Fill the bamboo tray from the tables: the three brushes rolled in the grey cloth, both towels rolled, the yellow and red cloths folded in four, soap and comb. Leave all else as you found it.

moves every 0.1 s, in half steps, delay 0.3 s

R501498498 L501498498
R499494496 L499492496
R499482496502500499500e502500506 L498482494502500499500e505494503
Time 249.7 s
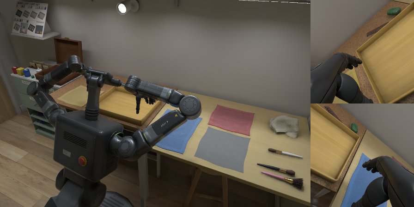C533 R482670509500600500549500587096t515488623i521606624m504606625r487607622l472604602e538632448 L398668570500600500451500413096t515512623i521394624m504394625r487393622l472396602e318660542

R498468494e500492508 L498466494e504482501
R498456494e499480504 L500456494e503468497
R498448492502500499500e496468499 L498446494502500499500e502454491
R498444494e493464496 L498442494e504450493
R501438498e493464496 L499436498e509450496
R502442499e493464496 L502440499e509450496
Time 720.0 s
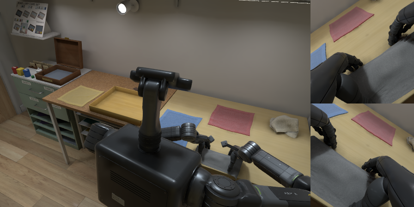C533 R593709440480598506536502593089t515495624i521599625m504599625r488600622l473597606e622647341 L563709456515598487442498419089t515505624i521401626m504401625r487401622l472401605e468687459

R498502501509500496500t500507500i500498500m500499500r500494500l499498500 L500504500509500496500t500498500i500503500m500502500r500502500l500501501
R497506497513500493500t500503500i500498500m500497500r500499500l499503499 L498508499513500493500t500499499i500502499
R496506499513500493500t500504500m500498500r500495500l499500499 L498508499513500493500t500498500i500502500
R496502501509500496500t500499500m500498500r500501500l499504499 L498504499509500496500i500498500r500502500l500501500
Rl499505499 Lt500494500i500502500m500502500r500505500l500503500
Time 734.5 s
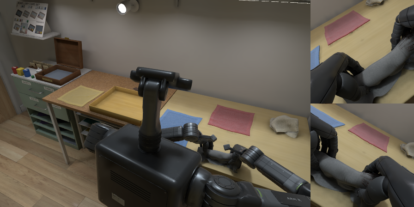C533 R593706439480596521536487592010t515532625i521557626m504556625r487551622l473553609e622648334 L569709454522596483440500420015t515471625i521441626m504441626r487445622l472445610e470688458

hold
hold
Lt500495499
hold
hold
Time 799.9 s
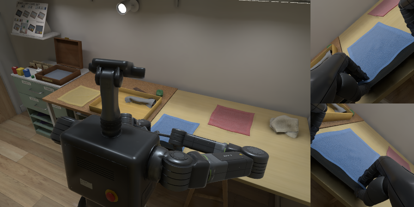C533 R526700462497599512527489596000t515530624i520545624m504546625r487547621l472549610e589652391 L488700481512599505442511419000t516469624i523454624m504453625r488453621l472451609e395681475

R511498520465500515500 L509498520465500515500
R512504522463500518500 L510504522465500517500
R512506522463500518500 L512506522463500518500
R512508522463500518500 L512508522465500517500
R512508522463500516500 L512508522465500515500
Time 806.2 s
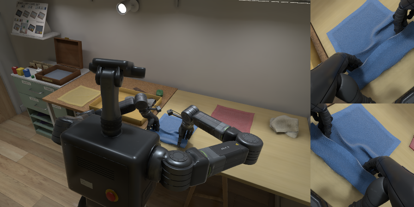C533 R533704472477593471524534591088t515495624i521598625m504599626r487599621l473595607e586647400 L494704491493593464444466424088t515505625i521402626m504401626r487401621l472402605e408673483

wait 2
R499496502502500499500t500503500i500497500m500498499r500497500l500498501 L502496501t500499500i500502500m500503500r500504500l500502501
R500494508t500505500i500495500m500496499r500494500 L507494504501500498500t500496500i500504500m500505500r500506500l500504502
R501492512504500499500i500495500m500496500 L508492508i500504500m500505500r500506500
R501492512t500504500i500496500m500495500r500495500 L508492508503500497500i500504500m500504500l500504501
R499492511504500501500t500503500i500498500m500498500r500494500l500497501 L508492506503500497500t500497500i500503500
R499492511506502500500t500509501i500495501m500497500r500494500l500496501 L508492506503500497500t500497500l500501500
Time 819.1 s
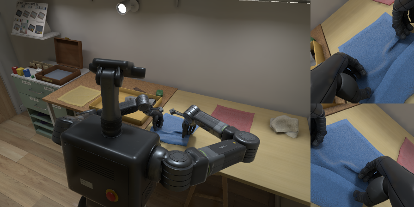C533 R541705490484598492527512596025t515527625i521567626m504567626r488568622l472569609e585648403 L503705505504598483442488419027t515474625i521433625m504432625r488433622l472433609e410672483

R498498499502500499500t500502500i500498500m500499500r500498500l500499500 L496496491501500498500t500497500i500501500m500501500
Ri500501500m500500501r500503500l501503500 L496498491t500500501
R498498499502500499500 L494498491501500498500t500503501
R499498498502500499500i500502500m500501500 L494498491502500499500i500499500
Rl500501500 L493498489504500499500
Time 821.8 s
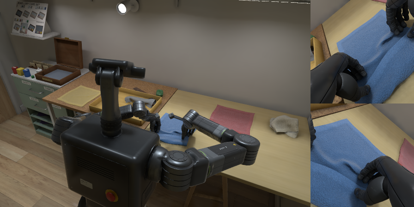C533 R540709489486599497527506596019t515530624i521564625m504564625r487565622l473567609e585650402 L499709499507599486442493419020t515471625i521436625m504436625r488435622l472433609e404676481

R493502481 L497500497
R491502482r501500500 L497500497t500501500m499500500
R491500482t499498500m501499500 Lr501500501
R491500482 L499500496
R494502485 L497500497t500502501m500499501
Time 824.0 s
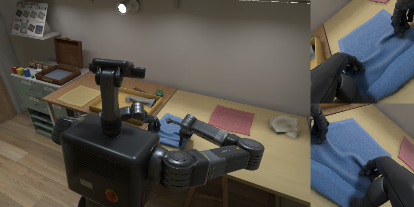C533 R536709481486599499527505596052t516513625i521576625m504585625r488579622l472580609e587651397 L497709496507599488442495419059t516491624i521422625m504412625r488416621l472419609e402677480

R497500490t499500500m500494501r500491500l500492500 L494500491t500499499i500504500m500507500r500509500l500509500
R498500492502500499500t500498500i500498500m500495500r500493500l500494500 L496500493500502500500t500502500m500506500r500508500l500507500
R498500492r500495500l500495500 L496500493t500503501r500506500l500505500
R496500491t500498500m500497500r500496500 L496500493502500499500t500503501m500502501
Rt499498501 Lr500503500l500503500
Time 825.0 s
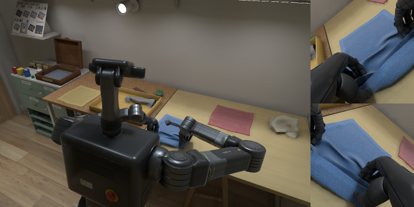C533 R535709478486599500527504596033t515522624i521567625m504572625r487565622l472567609e588652395 L496709494508599490442496419033t516478624i521432625m504427625r487433622l472432609e400677479

R499484498i500502500r500503500l500504500 L499484498i500498500r500498500l500497500
R499474498i500504500m500501500r500507500l500508500e503482503 L499474498i500495500r500494499l500493500
R498470499i500505500r500508500l500508500 L499468498i500494500r500493499l500492500e501482512
R495474495504502499500r500506500 L498474494501500498500i500496500m500499500
R489486488508502498500 L496484486507500494500
R485494481514500496500 L496496478510500489500
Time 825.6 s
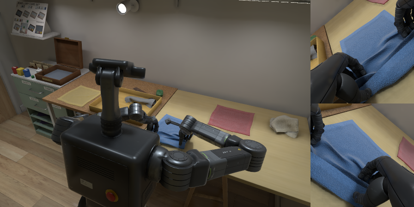C533 R535707478486599500527504596033t515521624i521569625m504571626r487567622l472569609e588650395 L496707494508599490442496419034t515479624i521431625m504428625r487433622l472430609e400677480

R482498478516500498500 L496500476512500489500
R480500478516502498500 L494500477512498489500
R480500478515502500500 L496498476512498489500
R480500478514500498500 L496498476512498489500
R480498478516500498500 L496498476510500489500
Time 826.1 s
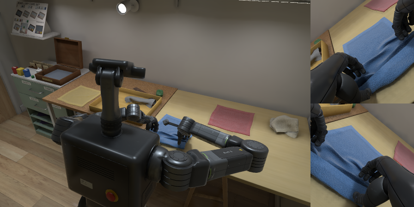C533 R533704475488599507527496596036t515521624i521572625m504572625r487573622l473574609e589650392 L495704491514599495442504419036t515479624i521428625m504427625r487428621l473425609e397676479

R483500484514500498500 L495502481508500492500
R491506490 L497506488507500494500
R497510497504500499500 L499512496
R499514498 L499512498502500499500
R499514498502500499500 L500512500502500499500
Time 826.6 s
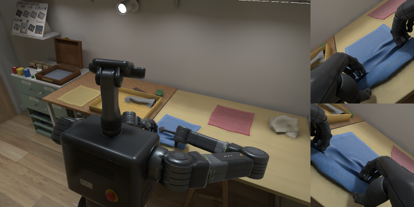C533 R528704471489597520528483595036t515521624i521572625m504572625r487573622l473574609e589655389 L495704486522597504444516419036t515479624i521428625m504427625r487428621l473425609e393680475

R499512498502500499500 L499512498
R499512498504500499500 L499512498502500499500
R498512499e498504501 L498512499502500499500
R499510498 L499510498
L498506499502500499500
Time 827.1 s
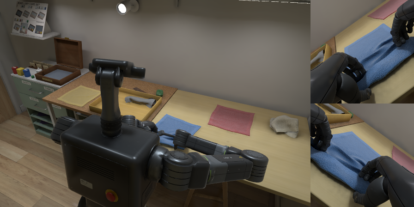C533 R528708471490597523528481594036t515521624i521572625m504572625r487573622l473574609e589658388 L495708486524597506444519419036t515479624i521428625m504427625r487428621l473425609e392682473

hold
Li500501500
Rt499500501 L499502498t500500501
L499500498
L499494498498500501500i500502500
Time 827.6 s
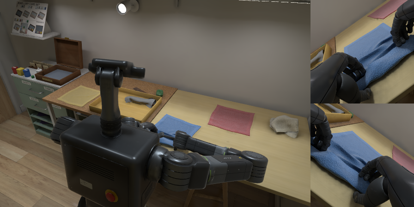C533 R528709471490597524528480594036t516521624i521572625m504572625r487573622l473574609e589658388 L495709486525597508444521420037t515479624i521427625m504427625r487428621l473425609e391683473

R500500500496500501500 L499488498496500501500
L499480498495500503500
R500500500496500501500 L499478498495500503500
L496484493i500499500
R499500498498500501500 L492494486
L489500480
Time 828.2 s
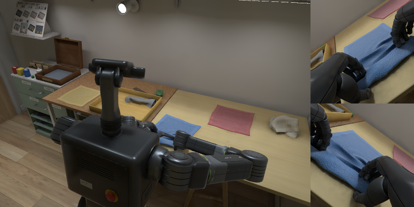C533 R528709471489597522528482594036t515522625i521572625m504572625r487573622l473574609e589658388 L495707485523597506444518419036t515479625i521429625m504427625r487428621l473425609e392682474

Rt499499499 L489500480
R500498500498500501500 L492504486498500501500e494498500
L496512493496500501500
R500498500496500501500 L499516498496500501500
R499500498497500503500 L499516498496500501500
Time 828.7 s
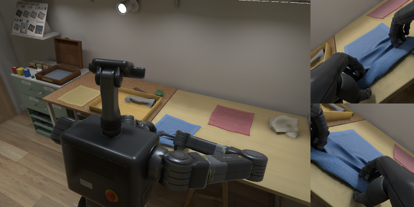C533 R528709471489597520528483595035t515522625i521572625m504572625r487573622l473574609e589657388 L493706482523597505444517419036t515479625i521428625m504427625r487428621l473425609e392682473

R496498493 L496508493
R492498486t501500500 L493502487
R489498480 L492500484
R489500480 L492500484
R491500482 L492500484
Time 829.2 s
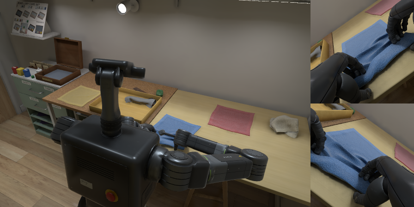C533 R528709470488598518528486595036t514521624i521572625m504572625r487573622l473574609e589657388 L492709481522598502444514419036t515479625i521428625m504427625r487428621l473425609e391682473

R491500482 L492498484
R489498480 L492498484
R489498480 L492498484t500501499
R489498480m501500500 L492498484
R491500482 L492498486
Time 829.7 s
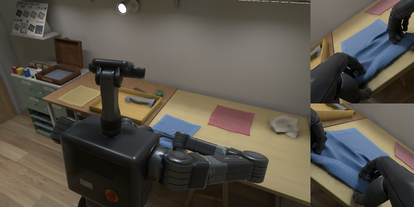C533 R526709466488598518528486595036t515521624i521572625m504572625r487573622l473574609e589658387 L490709478522598502444514419035t515478625i521428625m504427625r487428621l473425609e390683472

R491500482e500498500 L494498485
R491500482 L494498485
R493498487 L495498489t500500501
Rm499499500
hold
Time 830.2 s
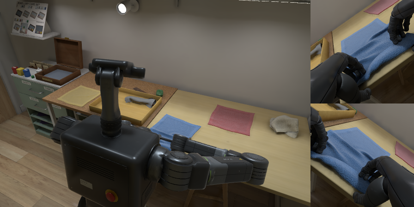C533 R523709461488598518528486595037t515521624i521572625m505573625r488573622l473574609e589659386 L488709474522598502444514419036t515479624i521428625m504427625r487428621l473425609e388684470

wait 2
Rr500499499
Lt500496500i500503500m500502500r500502500l500503500
L500498500t500494500i500505500m500504500r500504500l500505500
L501498502t500494500i500505500m500504500
L501498504t500494500i500505500m500504500r500504500l500505500
Rr500501501 L502498506502500499500t500495500i500505500m500504500r500504500l500505500
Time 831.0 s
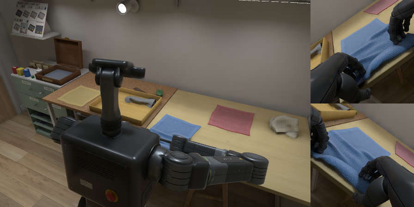C533 R522709460488598518528486595036t515521624i521572625m504572625r487572621l473574609e589659386 L488709473522598502444514419035t515478625i521428625m504427625r487428621l473426609e388684470

L502498506t500495500i500505500m500504500r500504500l500505500
L502498506t500495500i500505500m500504500r500504500l500505500
L501496504502500499500t500495500i500505500m500504500r500504500l500505500
L501496504t500495500i500506500m500504500r500504500l500505500
L501496504t500495500i500506500m500504500r500504500l500505500
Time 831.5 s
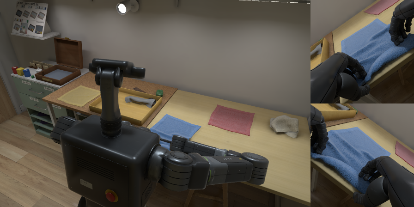C533 R522709460488598518528486595036t515521624i521572625m504572625r487573622l473574609e589659386 L488709474522598502444515419018t515469625i521437626m504435625r487435621l472434609e388684470

L501498504502500499500t500494500i500506500m500505500r500504500l500505500
L501498504t500494499i500506499m500505500r500504500l500505500
L501498504t500494499i500507499m500505500r500504500l500505500
L502498506501500498500t500492499i500507499m500505500r500504500l500505500
Li500507499m500505500r500504500l500505500
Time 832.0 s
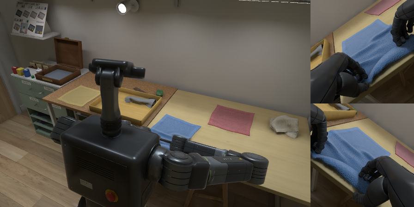C533 R522709460488598518528486595036t515521624i521572625m504572625r487573622l473574609e589659386 L489709476522597503444516419006t515463625i521444626m504440625r487440621l472441609e388684471

Rm501500500 L499498502t500497499m500505500r500504500l501505500
L500498500i499503499m500506500r500504500
Lm500507499r500504500
Lt500494498i499504499m500502499r500505500
Lt501487496i500507498m500502498
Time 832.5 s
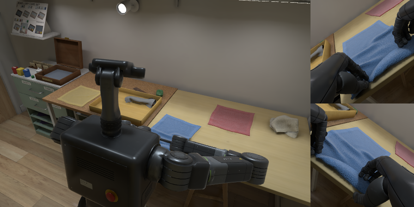C533 R522709460488598518528486595036t515521624i521572625m504572625r487573622l473574609e589659386 L489709477523597504444517419000t515462626i522447626m504446626r487446621l472449609e388684471

Rm499500500 Lt502480493i499510496m500504497r500503500
Lt502476492i499513495m500506497
hold
hold
Lt503479492
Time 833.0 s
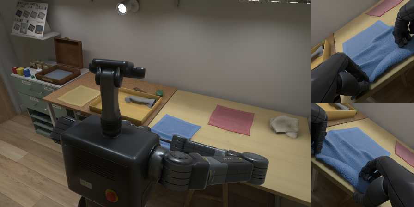C533 R522709460488598518528486595036t515521624i521572625m505572625r488573622l473574609e589659386 L489709477523597504444517419000t515463625i521450626m504448626r487452621l473451609e388684471

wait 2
Rm500499500
L497496495501500502500e499494504
L491494488e497494505
L485490483502500501500e496496501
L485490481502500501500e496500499
L485490481503498503500e499500498
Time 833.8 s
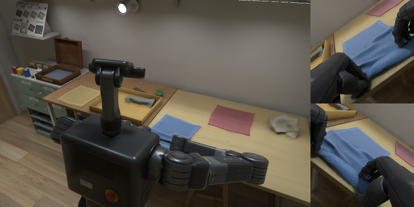C533 R522709460488598518528486595036t515521624i521572625m504572625r488573622l473574609e589659386 L489709476523597504444517419000t513458625i522454624m503448626r487453621l473451609e388683471

L487490481
L490490486495500505500
L497488497484500508500
L502486508476500512500
Rm500501500 L505484511472500513500
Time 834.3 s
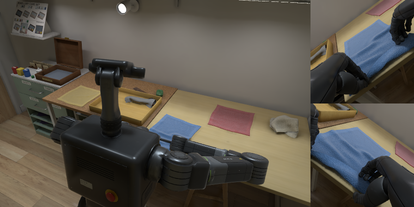C533 R522709460488598518528486595036t515521624i521572625m504572625r488573622l473574609e589659386 L486707473521598506444517419000t513458625i522454624m503447626r487453621l473451609e388683471

L505486511472500513500
L504484509472500513500
L505488511472500513500
L506492517472500513500
L509498520472500511500
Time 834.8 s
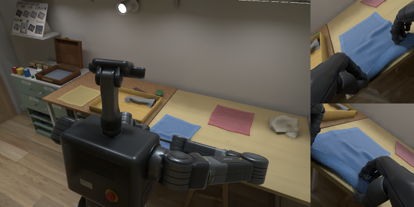C533 R522709460487598518528486595036t515521624i521572625m504572625r488573622l473574609e589659386 L486704473511599488443497418000t513458625i522454624m503447626r487453621l473451609e392680475

L509500520474500511500
L510500522474500511500
L510498522472500513500
Rm500501501 L509500520474500513500
L508506514478500510500
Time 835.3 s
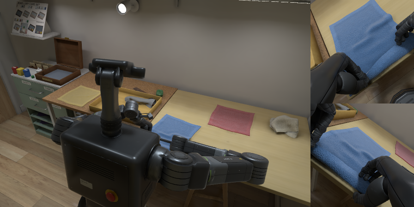C533 R522709460488598518528486595036t515521624i521572625m504572625r488573622l473574609e589659386 L488703477500593463446469422000t513458625i522454624m503447626r487453621l473451609e400677479

L505510511482500509500
L505512511484500508500
L505512511484500508500
Rm500501500 L505512511481500507500
Rr500500499 L504508509485500506500
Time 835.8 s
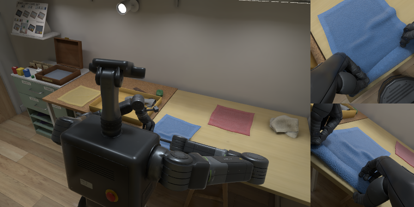C533 R522709460488598518528486595036t515521624i521572625m504572626r488573622l473574609e589659386 L490704480491584447449450430000t513458625i522454624m503447626r487453621l473451609e406676481

hold
hold
hold
Rr500500501 L500498500507500496500t504481493i498507497
L501498502516500492500t503490496i499500500m501500498r500494501l498494501
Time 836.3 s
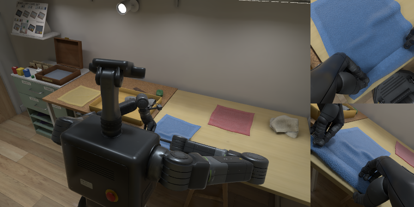C533 R522709460488598518528486595036t515521624i521572625m504572625r488573621l473574609e589659386 L491706482487576436452439437000t513458625i522454624m503447626r487453621l473451609e411676481

L502498501520500491500t503507499i500486502m501489499r499485501l498486501e479498499
L501500502522500490500t502520500i501480501m501480500r499477501l499478501
L503498503522500490500t502523500i501476500m500483499r500484500l501480499
L502500501520500491500i499478498m500487499r501491499l501488499
L502500501520498491500t500507500i498483498m500492499r501493499l501494499
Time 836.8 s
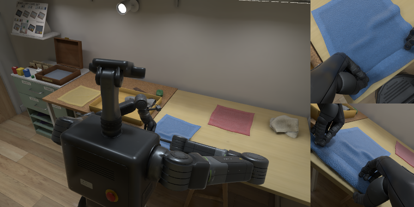C533 R522709460487598518528486595036t515521624i521572625m504572625r488573622l473574609e589659386 L491707483490582443450447432000t513458624i521451625m504444626r487447622l471446610e408676481

L501502502520498491500t500501500i498489499
L501500502522500490500i499492500r500496500
L502500501524500490500i499495501
L502498501526500487500i499497501m501501501
L501498502526500487500i500499502m501502501
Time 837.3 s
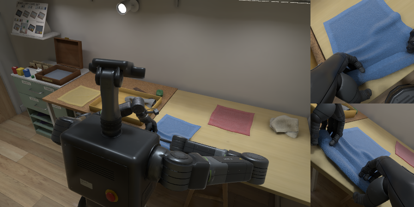C533 R522709460487598518528486595037t515521624i521572625m504573625r488573622l473574609e589659386 L492707484498591459446464424040t515480624i521424623m504424624r487428621l472425610e404676480

L500498500526500487500m501504500
L500498500526500489500i500501501m501505500
L499494498519500493500i500501501m500505500
L499488496511500495500i500501501m500505500
L499484496505500497500i500501500
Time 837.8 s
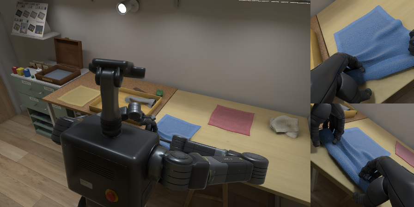C533 R522709460488598518528486595037t515521624i521572625m504573625r488573622l473574609e589659386 L493707486508598481444489418040t515479624i521423625m504424626r487427621l472425609e398679478

L497482495503500497500
L497482495504500499500i499501500m500502499
L497484495504500499500i499501500
L499488496504500499500
Rm500499500r500499499 Li500501500
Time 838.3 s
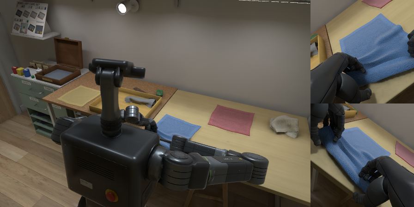C533 R522709460488598518528486595037t515521624i521572625m504573625r488573622l473574609e589659386 L493704486512599489443498418037t515479624i521426625m504429626r487427621l472425609e397679477

Lm501500500
Lm501499500
hold
Rr500501501 L498498499494500502500t500495500i500507500m500505500r500505500l500505500
L497498497487500505500t500489500i500512500m500511500r500511500l500510500
L498498499480500509500t500488500r500511500l500511500
L499498498478500510500t500495499i500504499m500501500
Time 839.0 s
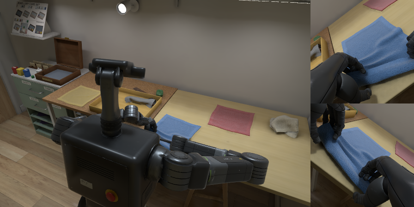C533 R522709460488598518528486595036t515521624i521572625m504572625r488572621l473574609e589659386 L493703485513599491443500418036t515479624i521427626m504429625r487427621l472425609e397679478

L499500498476500510500t500501500i500503499m500501500r500501500l500502500
L499500496478500510500t500501500r500502500l500502500e518486512
Rm500500499 L497498497478500510500t501494499i500506499m500502500r500506500l500506500
L497498497478500510500t500499500i500502500r500501500l500501500
L499500496482500509500t500499500r500502500l501501500
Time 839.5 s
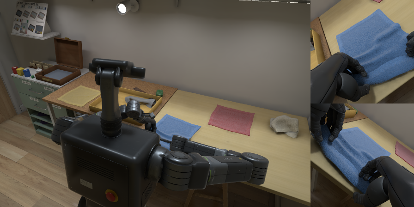C533 R522709460488598518528486595036t515521624i521572625m504572625r488573622l473574609e589659386 L493703484505596474444481419017t515470624i521437625m504439625r487438622l472436610e401676480

L499504496t500494499i499503499m500501500r500503500l501503500
L497506497500500500500t500500501i500501500m500499500r500501500l500500499
Rm500500501 L497508495504500499500t500494499i500504499m500501500r500504500l500504500
L497508495504500499500t500503501i500499501m500498501r500496500l500496500
L498508494504500499500i500499500
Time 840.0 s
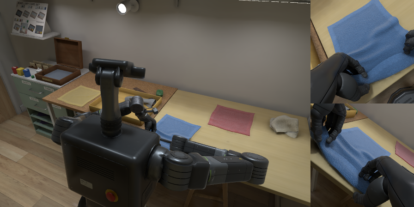C533 R522709460487598518528486595036t515521624i521572625m504573624r488573622l473574609e589659386 L492704483498592461446466423009t515465624i521441625m504441624r487443622l473441610e404675481

L497506495509500496500
Rm500499500 L497504495518500491500t500501500i500499500m500498501
L496504493524500488500
Rr499501500 L496504493528500487500
L495504495528500487500
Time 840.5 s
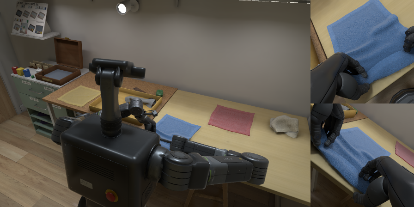C533 R522709460487598518528486595036t515521624i521572625m504573625r488573622l473574609e589659386 L492706482500593464445470422012t515466624i521440625m504440625r487440622l473438609e402677480

L497504495528500487500
L497504495528500489500i499501500
L496504493528500489500m499500500
L496506493528500487500
Rr501500500 L494506493528500487500
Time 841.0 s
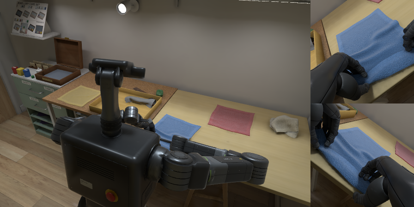C533 R522709460488598518528486595036t515521624i521572625m504572625r487573622l473574609e589659386 L491707482511598486443494418013t515466624i521439626m504439626r487439622l472437609e396679476

L497506495522500490500i500501499m500500499
hold
Rm499500500 Lm501501499
Rr500499500
Li500499500m501500500r500502500l500502500
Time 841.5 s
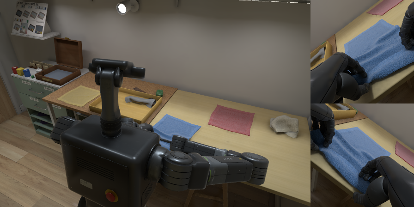C533 R522709460488598518528486595036t515521624i521572625m504572625r488573622l473574609e589659386 L491709482521597509444520419012t515466624i521440625m503439625r487439622l472437609e390684471

L498498499t500498500i500501500r500504500l500504500
L495496503495500505500t500501500i500498500m500498500r500501500l500501500
Rm501500500 L492496508488500509500t500506500i500494500m500494500r500494500l500494500
L490494511485500512500t499509500i500492500m500492500r500490500l500492500
L490494511485500512500t500508500i500492500m500493500r500490500l501492500
L490494509485500512500t500505500i500494500m500495500l500494500e509478520
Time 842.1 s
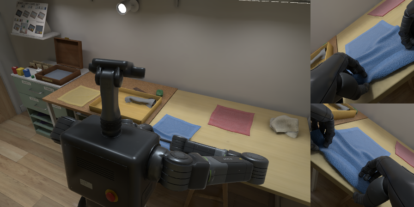C533 R522709460488598518528486595036t515521624i521572625m503572625r488573622l473574609e589659386 L490709482520598507444517419013t516466624i521439625m504438625r487441622l472439610e391683472

L490494509487498512500m500497500
L488494509490498509500
L487496507i499500501
L486496508499500502500
Rr500501500 L486498508
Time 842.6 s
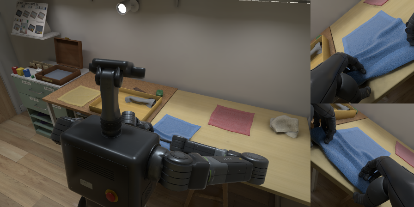C533 R522709460487598518528486595036t515521624i521572625m504573625r488572622l473574609e589659386 L488708484509599495443501418031t515475624i522429625m504429625r487430622l472429610e393679476

L486498508i499501500m501501500
Rm499499500 L487498507499500502500i499502500
L486498508m501502501
L486498508
L486498508i500502499
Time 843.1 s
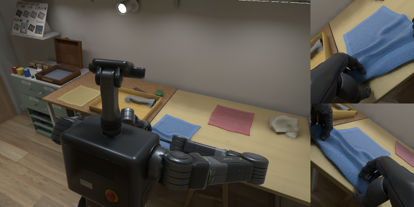C533 R522709460487598518528486595037t515521624i521572625m504573625r488573622l473574609e589659386 L485708486508599493443499418032t515476624i521429626m504429625r487430622l472429610e390677476

L487496505498500501500m500501500
L487498507
L487496507
Rm500501500 L490486503502500501500i499500500
L496476499504500499500
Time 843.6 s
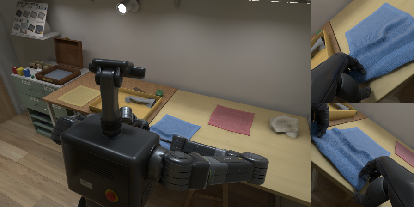C533 R522709460488598518528486595036t515521624i521572625m504572625r488573622l473574609e589659386 L482708489506599492443497418029t515476624i521431625m504431626r487430622l472429610e387676476

L499468498504500499500m500499499
L499470498504500499500
L499478498504500499500
Lm500499500
Li500499500
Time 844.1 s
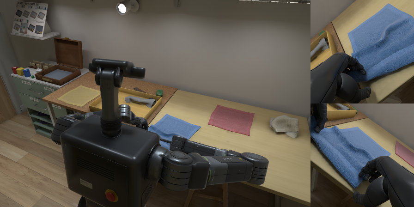C533 R522709460487598518528486595037t515521624i521572625m504573625r488573622l473574609e589659386 L480704490507600493443498418029t515476624i521431625m504431626r487430622l472429610e386674477

hold
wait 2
R501488502492500502500 Li500501500
R499478504485500506500
R497472505482500509500 L499498498m500501500
R493474504482500509500
